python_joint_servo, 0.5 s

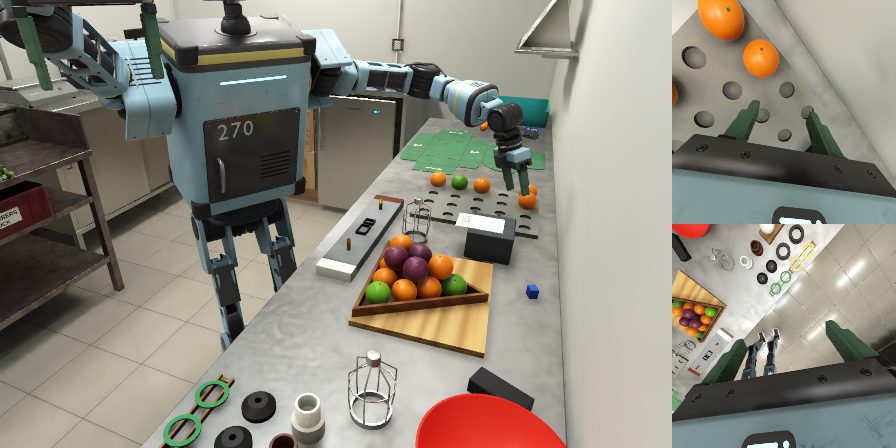R joints -39 147 74 47 109 -113 14, 529 -372 517, 9 0 -100, 0 -100 0, 110. L joints 63 80 -62 82 75 -64 73, 452 637 97, 28 17 -94, 90 -38 20, 66. Torso joints 505. Base. Camera 1134 -448 608, -73 49 -47, 56 83 0
right.servo_j([-0.678, 2.560, 1.292, 0.823, 1.904, -1.968, 0.236])
right.gripper.move(0.110)
left.servo_j([1.107, 1.399, -1.085, 1.428, 1.301, -1.120, 1.271])
left.gripper.move(0.066)
torso.move(0.505)
base.move(0.000, 0.000, 0.000)

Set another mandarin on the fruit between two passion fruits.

left.servo_j([1.033, 1.434, -1.086, 1.280, 1.374, -0.981, 1.174])
